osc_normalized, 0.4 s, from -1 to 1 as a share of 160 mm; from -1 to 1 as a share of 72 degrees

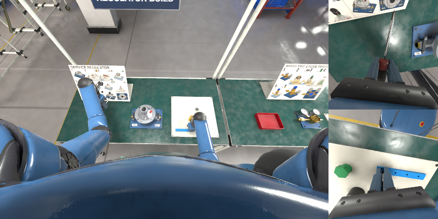R 391 -205 22, 0 0 -100, -35 94 0, 8. L 506 434 166, -6 -2 -100, -36 -93 4, 27. Base. Camera 93 1 942, 45 1 -89, 2 -100 0

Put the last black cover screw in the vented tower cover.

[0.001, 0.007, 0.117, 0.000, 0.000, 0.004, 1.00, 0.000, 0.000, 0.000, 0.000, 0.000, 0.000, 1.00, 0.000, 0.000, 0.000]
